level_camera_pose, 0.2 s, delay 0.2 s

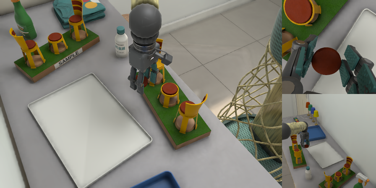R 10 637 585, -1 100 0, -66 0 -76, 52. Base. Camera 797, 0 77 64, 100 0 0
R503659396499600500434500424052 B500500500

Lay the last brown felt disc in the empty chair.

R519656413500600500412501453052
